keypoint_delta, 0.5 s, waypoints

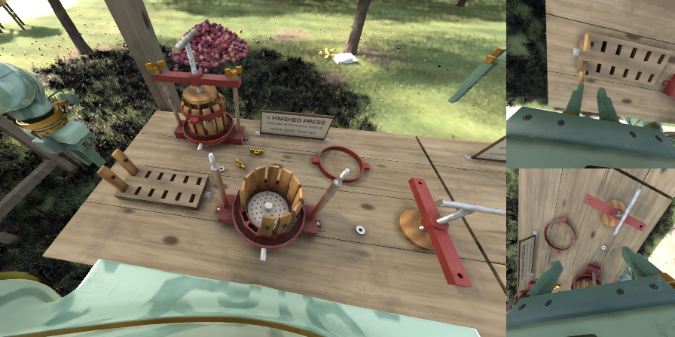R 441 196 270, -1 100 0, 43 0 -90, 110. L -436 369 296, 1 100 -1, 98 -1 -18, 26. Base. Head 9 54. Camera 1369, 0 81 59, 100 0 0

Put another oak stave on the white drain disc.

R500500500 L481528506498501502498500499 E499500
